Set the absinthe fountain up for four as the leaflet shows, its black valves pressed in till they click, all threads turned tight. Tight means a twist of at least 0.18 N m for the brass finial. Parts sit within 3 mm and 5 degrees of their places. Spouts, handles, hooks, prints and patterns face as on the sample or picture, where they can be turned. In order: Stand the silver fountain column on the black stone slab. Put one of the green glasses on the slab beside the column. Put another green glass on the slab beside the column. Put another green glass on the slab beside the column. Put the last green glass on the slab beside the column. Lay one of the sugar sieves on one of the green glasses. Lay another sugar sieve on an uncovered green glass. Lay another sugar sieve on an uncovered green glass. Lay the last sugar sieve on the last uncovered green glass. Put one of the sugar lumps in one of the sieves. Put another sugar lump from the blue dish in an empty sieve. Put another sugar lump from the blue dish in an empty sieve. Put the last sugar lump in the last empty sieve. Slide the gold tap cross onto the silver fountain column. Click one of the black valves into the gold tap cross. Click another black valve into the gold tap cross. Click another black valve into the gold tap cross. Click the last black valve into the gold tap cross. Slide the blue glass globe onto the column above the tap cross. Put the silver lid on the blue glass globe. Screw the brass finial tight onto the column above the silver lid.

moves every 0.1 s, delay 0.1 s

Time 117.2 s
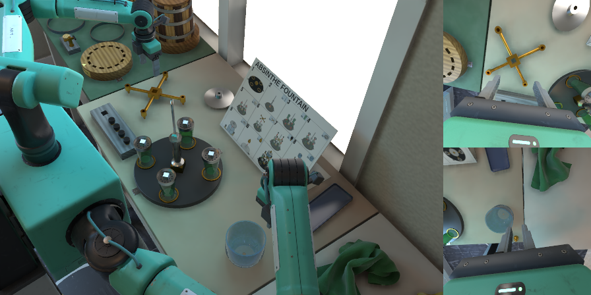C549 R530740388499600500565501424021e526702296 L435753554499600501562501421074e341687546

R508512491
R502505497
R500500499500501500500
hold
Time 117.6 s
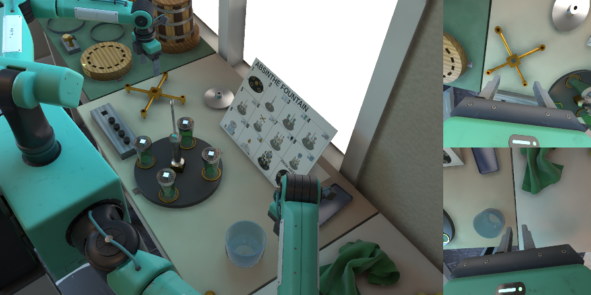C549 R537744382500600500564500423021e522704291 L435753554499600501562501421074e341687546

hold
hold
R499499500
R498499501
hold
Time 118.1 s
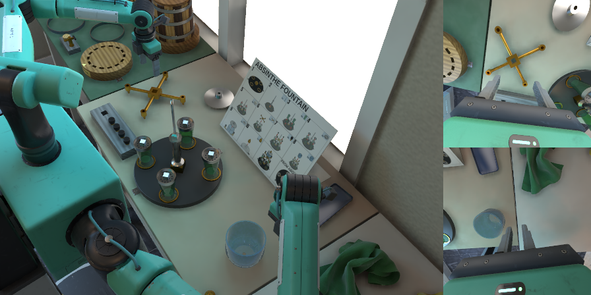C549 R537744382499600500564500423021e522704291 L435753554499600501562501421074e342687546

hold
hold
B499502499
B497509495
R498499500 B495519489
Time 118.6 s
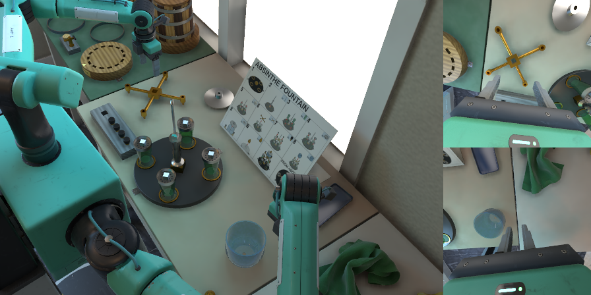C549 R537744382499600500564500423021e522704291 L435753555499600501562501421074e341687546

B492529484
B489538480
B487546475
B485553471
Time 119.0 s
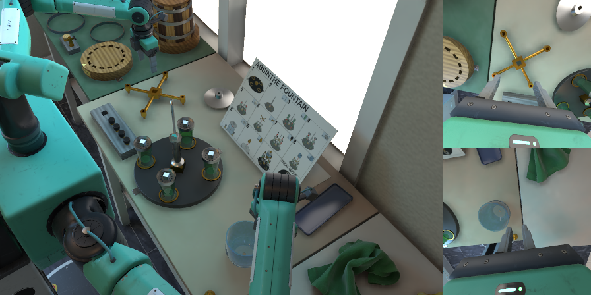C549 R523744383499600500559500419021e508704293 L431753561499600501557502418074e338687556

B484558468
B483561467
B483563466
B483565465
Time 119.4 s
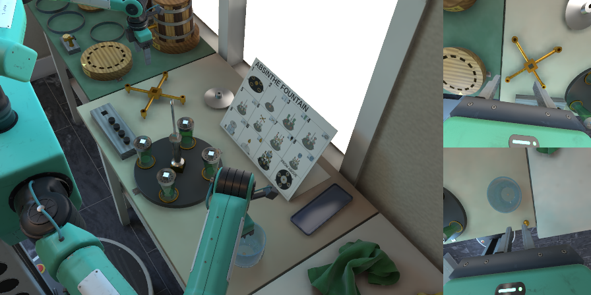C549 R503744385499600500552500415021e477704297 L427753570500600501550501413074e333687575

B483564465
B483560467
B485555469
B486550472
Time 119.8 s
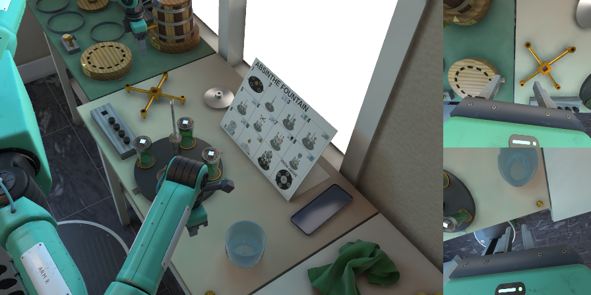C549 R478744391499600500543500410021e443704306 L422754583500600501541501409074e330687598

B488544476
B490535481
B493526486
B495516491
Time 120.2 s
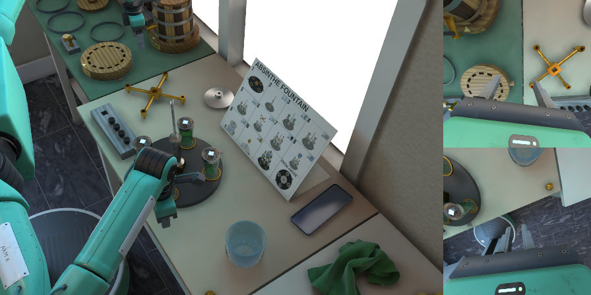C549 R460744397500600500535500406021e420704315 L420754593500600501533501406074e329687614

hold
hold
hold
hold
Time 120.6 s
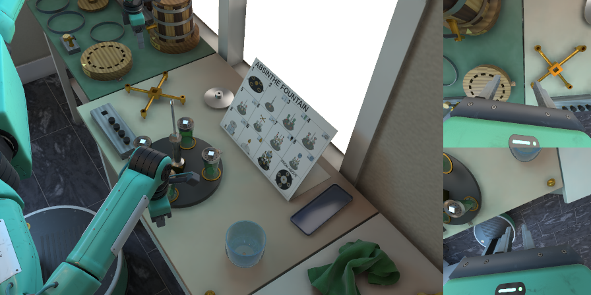C549 R458744397499600500534500406021e415704316 L420753594500600501532501405074e329687617

hold
L499502496500503498462
L501506489500506496500
L502510482500509495500
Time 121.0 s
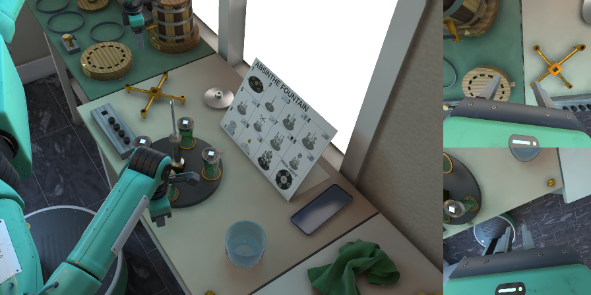C549 R458744397499600500534500406021e415704316 L420754592502600501529501404061e329687617

L503513477500512493500
L503515475500514492500
L503516474500515491500
L504516473500515491500
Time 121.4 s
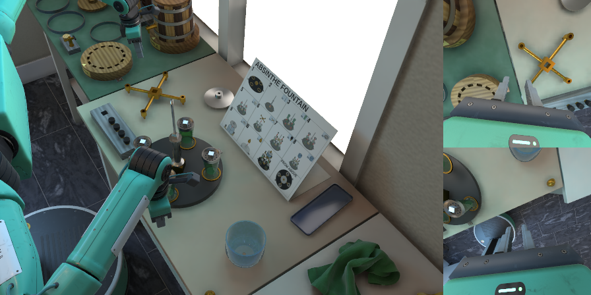C549 R458744397499600500534500406021e415704316 L422761582512599500511499401036e329690617

L504516473500515491500e505504500
L503516473500515491500e505503500
L503516473500515491500
L503517475499514492500
